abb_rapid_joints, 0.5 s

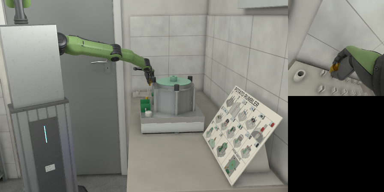R joints -39 78 27 25 107, 208 -869 872, 18 -23 -96, 65 -70 29, 21, tips 16 27 124, 24 64 126, 6 64 126, -10 42 56. Torso joints 670. Base. Camera -1410 222 1360, 80 -52 -30, -54 -84 -2
MoveAbsJ [-38.6,77.8,27.4,24.5,106.7], vmax, fine, tool0;
g_MoveTo 21.5;
Set_thumb [15.8,27.3,124.1];
Set_index [23.5,63.8,125.7];
Set_middle [6.1,63.7,125.5];
Set_ring [-9.8,42.4,56.0];
Set_torso [670.4];
Set_base [0.0,0.0,0.0];

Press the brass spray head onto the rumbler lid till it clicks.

MoveAbsJ [-18.9,74.6,18.0,-1.4,98.2], vmax, fine, tool0;
g_MoveTo 6.5;
Set_thumb [16.8,52.2,115.1];
Set_index [21.5,50.1,121.4];
Set_middle [5.7,50.7,120.1];
Set_ring [-9.8,43.4,56.0];
Set_torso [672.0];
